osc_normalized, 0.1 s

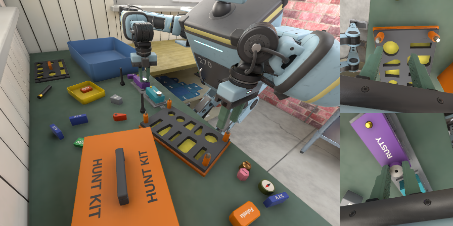R 412 -146 61, 0 1 -100, -96 28 0, 21. L 385 320 136, -1 1 -100, 100 0 -1, 45. Base. Camera 725 497 419, -47 -63 -62, -83 56 7

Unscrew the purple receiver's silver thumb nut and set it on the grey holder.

[0.000, 0.000, 0.000, 0.001, 0.000, 0.303, 0.69, 0.000, 0.000, 0.000, 0.000, 0.000, 0.000, 0.18, 0.000, 0.000, 0.000]
